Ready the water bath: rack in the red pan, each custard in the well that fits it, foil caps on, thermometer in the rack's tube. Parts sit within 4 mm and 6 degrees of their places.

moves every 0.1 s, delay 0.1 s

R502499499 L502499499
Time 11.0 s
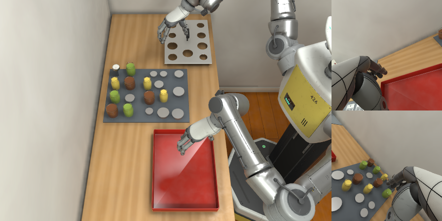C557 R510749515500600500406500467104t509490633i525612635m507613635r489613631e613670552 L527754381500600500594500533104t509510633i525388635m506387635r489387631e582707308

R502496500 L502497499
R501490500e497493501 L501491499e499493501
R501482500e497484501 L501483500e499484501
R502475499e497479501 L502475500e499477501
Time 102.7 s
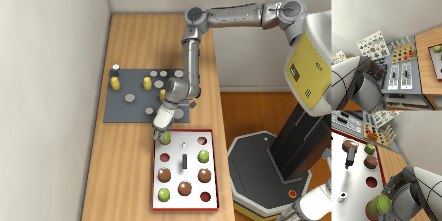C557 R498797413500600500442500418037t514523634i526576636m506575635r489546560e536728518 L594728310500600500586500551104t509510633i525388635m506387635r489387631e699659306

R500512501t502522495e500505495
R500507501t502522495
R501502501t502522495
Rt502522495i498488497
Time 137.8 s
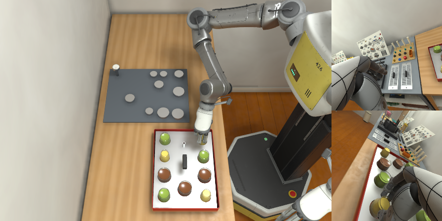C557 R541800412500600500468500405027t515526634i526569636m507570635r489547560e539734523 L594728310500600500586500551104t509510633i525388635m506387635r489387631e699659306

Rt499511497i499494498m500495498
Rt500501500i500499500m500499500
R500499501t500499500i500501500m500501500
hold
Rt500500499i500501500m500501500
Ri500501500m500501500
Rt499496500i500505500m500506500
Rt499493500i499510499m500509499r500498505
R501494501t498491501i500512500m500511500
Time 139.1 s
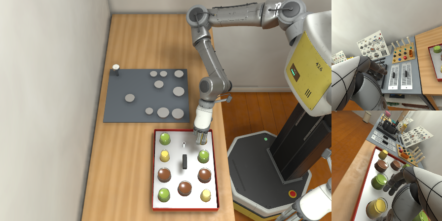C557 R540796412500600500468500405059t512513634i526587636m507588635r489545568e539731524 L594728310500600500586500551104t509510633i525388635m506387635r489387631e699659306

R460492515500504500500
R456495523500505500500t500499500
R458497531500506500500
R465499539500506500500
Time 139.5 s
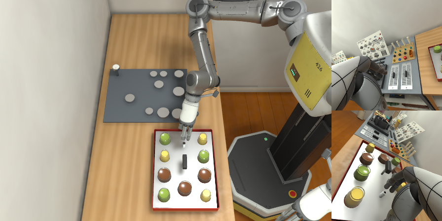C557 R523793419500600500462500407077t511505634i526597636m507597635r489544571e538722528 L593729309500600500586500551104t509510633i525388635m506387635r489387631e699659306

R475501546500506500500
R485505550500506500500
R494510551500506501500
R500519546500505501500e521503531
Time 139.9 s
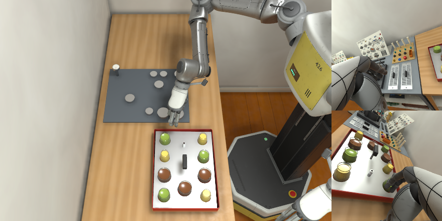C557 R513794438500600500455500411076t511505634i526597636m507597635r489544571e543717541 L594728310500600500586500551104t509510633i525388635m506387635r489387631e699659306

R504528537500503500500
R505530524
R503526512
R501516503
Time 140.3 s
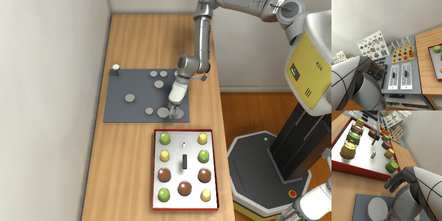C557 R514804451500600500452500413076t511505634i526597636m507597635r489544571e551721551 L594728310500600500586500551104t509510633i525388635m506387635r489387631e699659306

R501507500
hold
hold
hold
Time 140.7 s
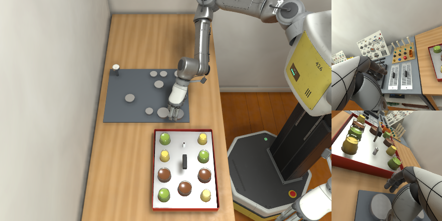C557 R514808451500600500451500413076t511505634i526597636m507597635r489544571e552724551 L593728310500600500586500551104t509510633i525388635m506387635r489387631e699659306

hold
hold
R500499500
hold
R501499500
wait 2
R500505501i500499500m500498500
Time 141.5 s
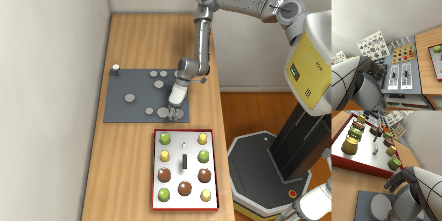C557 R514808451500600500451500413076t511505634i526597636m507597635r489544571e551724551 L594728310500600500586500551104t509510633i525388635m506387635r489387631e699659306

R500511501t501503500i500495500m500495500
R500512501m500495500
R500510501t501503500i500495500m500495500
Rt501503500i500495500m500495500
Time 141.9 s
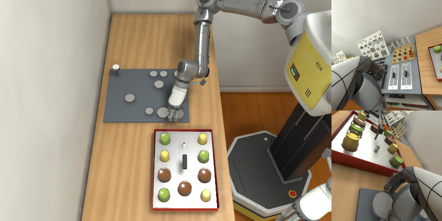C557 R514811451500600500452500412070t511507634i526593636m507593635r489544571e552726550 L594728310500600500586500551104t509510633i525388635m506387635r489387631e699659306

Rt501503500i500495500m500495500
Rt501504500i500495500m500495500
Rt501504500i500495500m500495500
Rt501504500i500495500m500495500
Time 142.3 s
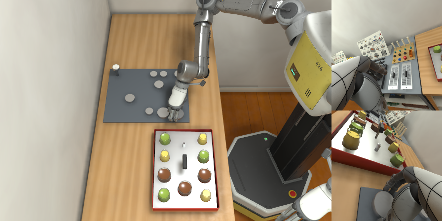C557 R514813451500600500452500413059t512512634i526586636m507586635r489544571e552727550 L594728310500600500586500551104t509510633i525388635m506387635r489387631e699659306

Rt501504500i500495500m500495500
Rt500499500i500495500m500501500
Rt500503500i500499500m500499500
R501500501t501509499i499498499m500497499r500500498
Rt501515498i499496499m500493498r500500497
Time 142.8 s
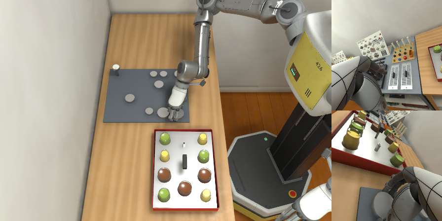C557 R514813451500600500452500413056t512511634i526582636m507584636r489544571e552727550 L594728310500600500586500551104t509510633i525388635m506387635r489387631e699659306

Rt501514498i499494499r500500497
R501498501t501514499i499492499m500492498r500500497
R501491501t501513499r500500497
R500483500t501513499r500500497
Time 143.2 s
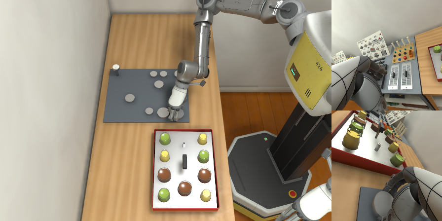C557 R514813451500600500452500413053t513514634i526583635m507584635r489544568e552727550 L594728310500600500586500551104t509510633i525388635m506387635r489387631e699659306

R499472495t501514499m500493499r500501497
R499463489t501514499r500501497
R497458478t501514499r500501497
R495460468500499500500t500514498r500501497
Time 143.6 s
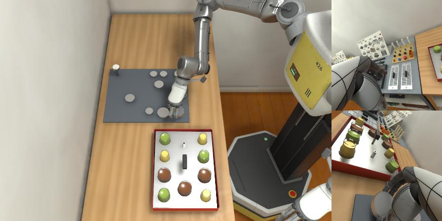C557 R514803449500600500451500413053t513514634i526582635m507583635r489545564e550721550 L594728310500600500586500551104t509510633i525388635m506387635r489387631e699659306

R494466457t500514498e475482467
R494474451500498500500t500514498r500501498e474488460
R495481447500498500500t500514498r500501499
R497486446500497500500t500514499
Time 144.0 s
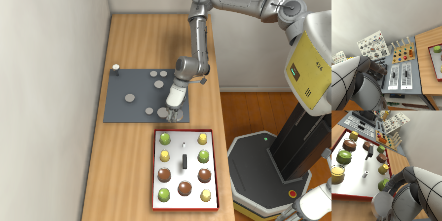C557 R511789433500600500453500412053t513514634i526582635m507583635r489546561e541714539 L593728310500600500586500551104t509510633i525388635m506387635r489387631e699659306

R499490445t500514499
R500493445500498500500t500514499
R502496445499497501500t500514498e487505448
R503498445499497501500t500514498e490503448
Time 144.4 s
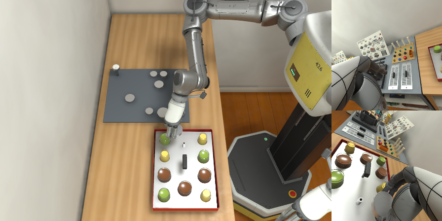C557 R510785410501600501456501410053t513514634i526582635m507583635r489546560e533715518 L594728310500600500586500551104t509510633i525388635m506387635r489387631e699659306

R505500445499497501500t500514498
R507500445t500514498
R509501445500498501500t500514499
R510502446500497501500t500514499
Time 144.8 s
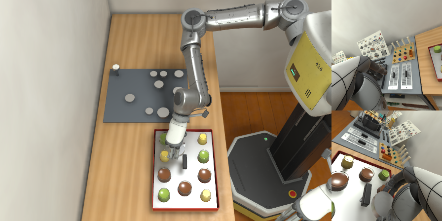C557 R511785389501600500459501409053t513514634i526582635m507583635r489546560e530716496 L594728309500600500586500551104t509510633i525388635m506387635r489387631e699659306

R512504447t500514499e506505447
R513505450499498501500t500514498e509506450
R512508459t500514498e510508457
R509510470t500514498
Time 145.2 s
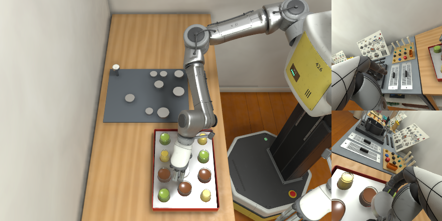C557 R515786367501600501462501407053t513514634i526582635m507583635r489546560e532718474 L594729310500600500586500551104t509510633i525388635m506387635r489387631e699659306

R505513484t500514499
R502514495t500514499
R501510501t500514499
Rt499514498i500493499
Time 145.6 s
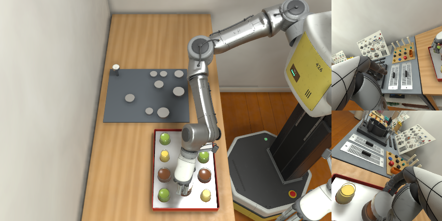C557 R518792355500600501463501407053t513514634i526582635m507583635r489546560e535722465 L594728309500600500586500551104t509510633i525388635m506387635r489387631e699659306

Rt499514498
R501499502499500500500t499514498
Rt499514498
R501500502t499514499
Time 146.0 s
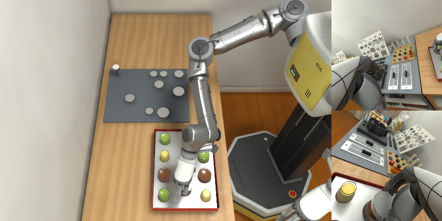C557 R518793355500600500463500407053t513514634i526582635m507583635r489546560e535723466 L594728310500600500586500551104t509510633i525388635m506387635r489387631e699659306

R501504501t499514499
R501510501t499514499
R502512501t499514498
R501511501t499514498
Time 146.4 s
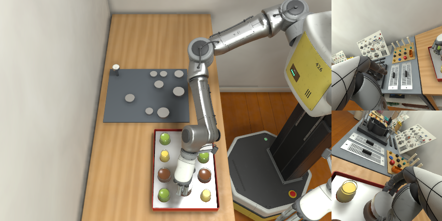C557 R518795355500600500463500407053t513514634i526582635m507583635r489546560e536725466 L594728310500600500586500551104t509510633i525388635m506387635r489387631e699659306

R501509502t499514498
R501507502t499514498
R501506501t499514498
R500505501t499514499
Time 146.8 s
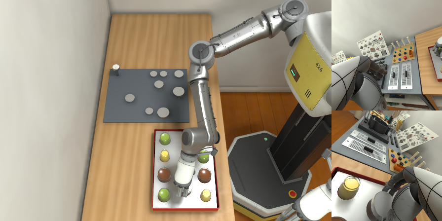C557 R518800355500600500463500407053t513514634i526582635m507583635r489546560e537728465 L594728310500600500586500551104t509510633i525388635m506387635r489387631e699659306

R500506501t499514499
R501505501t500514499
R502503501t500514498
Rt500514498
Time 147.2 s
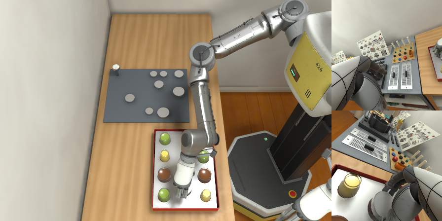C557 R518802355500600500463500407053t513514634i526582635m507583635r489546560e537730465 L594728310500600500586500551104t509510633i525388635m506387635r489387631e699659306

Rt500514498
Rt500514498
Rt500514499
Rt500514499
Rt500507500i499497500m500496500
Rt500500499i500500501m500500501
R500499502t500499500i500501500m500501500
hold
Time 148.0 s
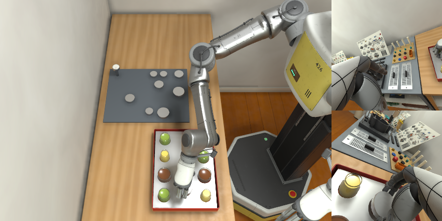C557 R518803355500600500463500407054t512513634i526582635m507583636r489546560e538730465 L594728310500600500586500551104t509510633i525388635m506387635r489387631e699659306

Ri500501499m500501499
R501498501t500499500i500502500m500502500
Rt499496500i500505500m500505500
Rt499493500i500510500m500509500r500498505
R501494501t499492500i499511500m500511500
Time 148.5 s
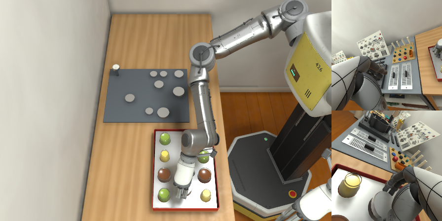C557 R518802355500600500463500407060t512511634i527586635m507587635r489546560e537730465 L594728310500600500586500551104t509510633i525388635m506387635r489387631e699659306

R501486501t499496500i499508500r500499507
R500475507t500499500r500499506e493482505
R497467517r500499505
R494467530500502500500
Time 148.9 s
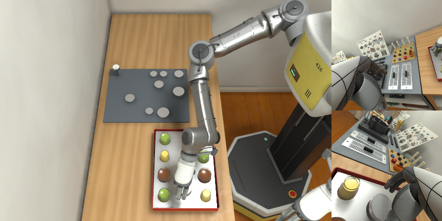C557 R518797356500600500463500407077t511504634i526597635m507597635r489544568e536727466 L594728309500600500586500551104t509510633i525388635m506387635r489387631e699659306

R491474543500503500500
R490482551500504499500r500500501
R489489555501504499500e493490549
R489495556501504499500e496491548
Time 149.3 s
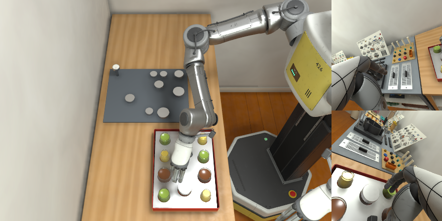C557 R515787371499600499460499409077t511504634i526597635m507598635r489543571e531720483 L594728310500600500586500551104t509510633i525388635m506387635r489387631e699659306

R488498555501505499500e499493548
R488500556501505499500e502495548
R488500557501506500500e505495549
R489500557500506500500e507495546
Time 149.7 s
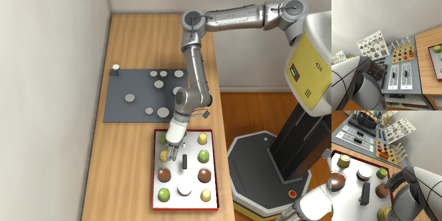C557 R510785390500600500454500411077t511504634i526597635m507598635r489543571e531718503 L594729310500600500586500551104t509510633i525388635m506387635r489387631e699659306

R489501556500506499500
R489503556500505499500
R488504555501505500500
R488507554501505500500
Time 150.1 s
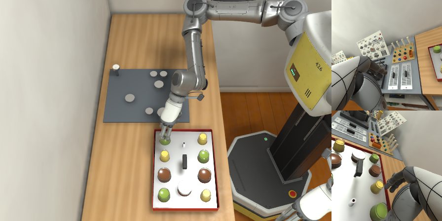C557 R505786416500600499446499416077t511504634i526597635m507598635r489543571e535716523 L594728310500600500586500551104t509510633i525388635m506387635r489387631e699659306

R489510554501505500500
R490514553500504499500e517495535
R490520551500504500500e517500530
R491528544500503500500e514507521
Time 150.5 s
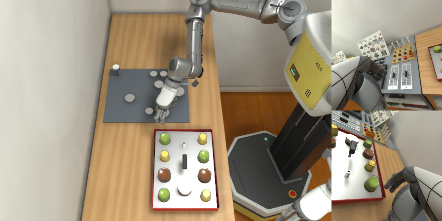C557 R500790438500600500441500419077t511504634i526597635m507598635r489543571e542715540 L594728310500600500586500551104t509510633i525388635m506387635r489387631e699659306

R493536534500502500500
R496536522
R499529510500501500500
R500517503
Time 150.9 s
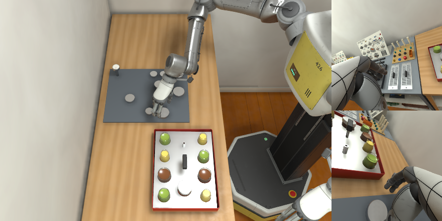C557 R497803452500600500438500421077t511504634i526597635m507598635r489543571e547720547 L594728310500600500586500551104t509510633i525388635m506387635r489387631e699659306

R501507500
hold
hold
hold
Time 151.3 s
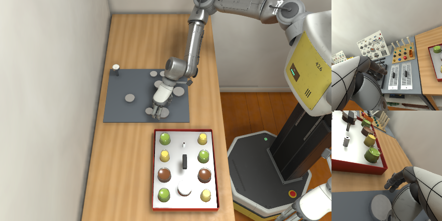C557 R497808453500600500438500422077t511504634i526597635m507598635r489543571e548724546 L593728310500600500586500551104t509510633i525388635m506387635r489387631e699659306

R500505502t501504500i500496500m500497500
R499510502t501505500i500495500m500495500
R500512502t501505500i500495500m500495500
R500509501t501505500i500495500m500495500
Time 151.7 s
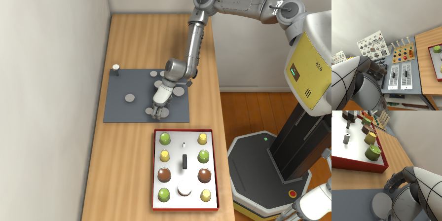C557 R496811453500600500438500422069t512508634i526593635m507594635r489543571e548725546 L593728310500600500586500551104t509510633i525388635m506387635r489387631e699659306

R501505500t501505500i500495500m500495500
Rt501505500i500495500m500495500
Rt501504500i500495500m500495500
Rt501504500i500495500m500495500
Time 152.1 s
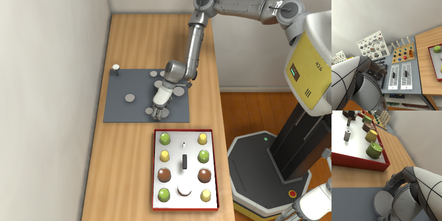C557 R496813453500600500438500422058t513514634i526587635m507588636r489543571e548727545 L594728310500600500586500551104t509510633i525388635m506387635r489387631e699659306

Rt500499500i500499500m500495500
Ri500501500m500498500
Rt500505500i500498500r500500499
Rt501512500i500495500m500497499r500500497
Rt501515498i499493499m500495498
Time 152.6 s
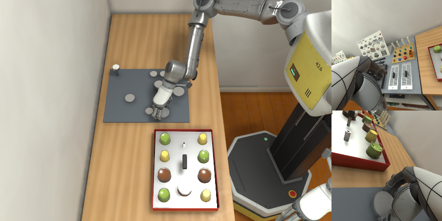C557 R496813453500600500438500422055t513514634i526585635m507585636r489543571e548727545 L594728310500600500586500551104t509510633i525388635m506387635r489387631e699659306

R501498501t501513498m500494498r500500497
R501492501t501514498i499492499m500492498r500500497
R501484500t501513499r500500497
R502472497t501513499m500493499r500500497
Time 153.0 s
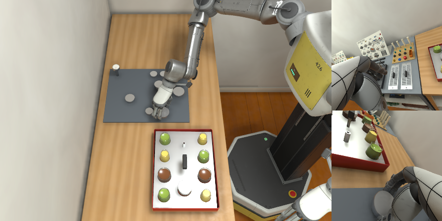C557 R496811453500600500438500422053t513516634i526584635m507584635r489543566e548727546 L593728310500600500586500551104t509510633i525388635m506387635r489387631e699659306

R505463491t501514498r500501497
R511459482500499500500t501514498r500501497
R516460471t501514498r500501497e488478489
R520466463500498500500t501514499r500501498e485485481
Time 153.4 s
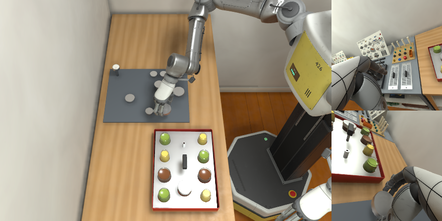C557 R499797448500600500438499421053t513516634i526584635m507584635r489544563e547719546 L594728310500600500586500551104t509510633i525388635m506387635r489387631e699659306

R523473457t501514499e484495475
R525481454500497499500t501514499r500502499
R525486453500497499500t501514498
R526491452500497500500t501514498
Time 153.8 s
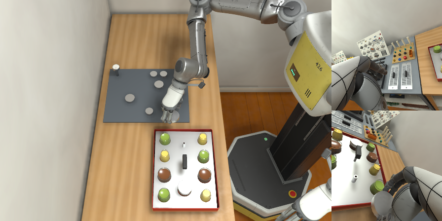C557 R508787430500600500441500419053t513515634i526584635m507584635r489546561e541716537 L593728310500600500586500551104t509510633i525388635m506387635r489387631e699659306

R527494451500497500500t501514498
R527496451500497500500t501514498
R526498452500497500500t500514498e489510455
R526500452499497500500t500514498e491509453
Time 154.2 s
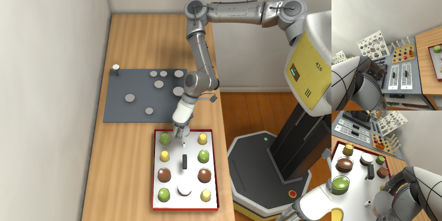C557 R517785412500600500444500417053t513516634i526584635m507584635r489547560e535721521 L594728310500600500586500551104t509510633i525388635m506387635r489387631e699659306

R526500452499497500500t500514498
R527501452500497500500t500514498
R526501452500497501500t500514498
R526503453t500514498
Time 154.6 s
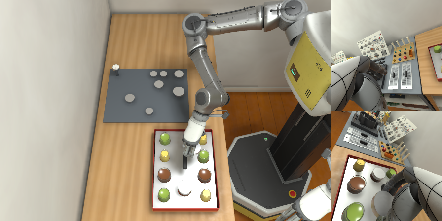C557 R528785391501600500447501415053t513516634i526584635m507584635r489547560e532725501 L594728310500600500586500551104t509510633i525388635m506387635r489387631e699659306

R525506456499498500500t500514498e504510453
R520508464499498500500t500514498
R515510473t500514498
R509512486t500514498
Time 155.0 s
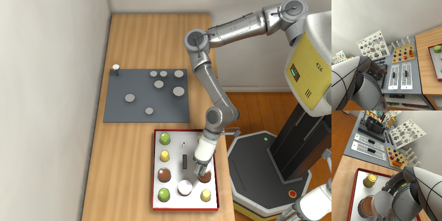C557 R538789372500600501450501413053t513516634i526584635m507584635r489547560e533728483 L594729309500600500586500551104t509510633i525388635m506387635r489387631e699659306

R504513496t500514498
R501508501t500514498
Rt500514498
Rt500514498
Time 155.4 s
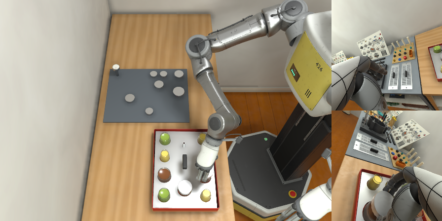C557 R540793369500600500450500413053t513516634i526584635m507584635r489547560e535733478 L593728310500600500586500551104t509510633i525388635m506387635r489387631e699659306

Rt500514498
R501500501t500514498
R501505503t500514498
R500511504t500514498
R500513504t500514498
